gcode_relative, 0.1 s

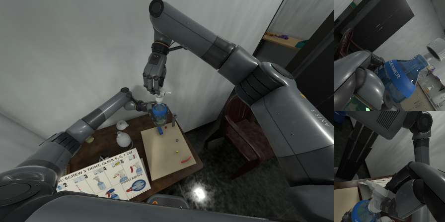R 496 82 513, -1 2 -100, -94 33 1, 11, tips 17 30 123, 25 59 125, 6 58 125, -13 51 121. L 493 70 356, -75 -66 -3, -66 75 1, 64, tips 17 2 124, 26 -78 125, 6 -78 125, -16 -81 122. Base. Head 6 49. Camera 128 8 805, 66 7 -75, 10 -100 0

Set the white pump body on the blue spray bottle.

T1 G91 G1 X0.6 Y1.3 Z-4.3 A0.2 B0.0 C0.0 S0.0
T1 M100 (thumb) -1.0 0.1 1.0
T1 M100 (middle) 0.0 -1.5 -1.0
T2 G91 G1 X0.0 Y0.0 Z0.0 A0.0 B0.0 C0.0 S48.8
